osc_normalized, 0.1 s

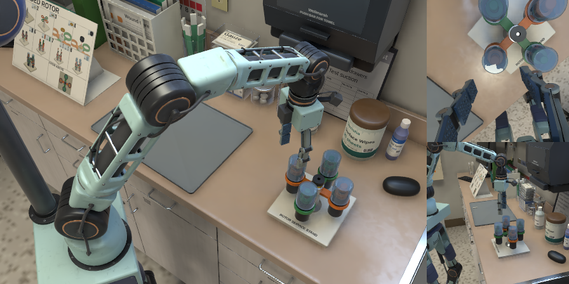R 550 47 228, 0 0 -100, 5 -100 0, 75. Base. Camera 145 -570 1077, 20 63 -75, 94 -33 -3

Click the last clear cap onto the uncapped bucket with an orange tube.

[-0.063, -0.001, 0.047, -0.007, 0.001, 0.000, -0.08, 0.000, 0.000, 0.000]
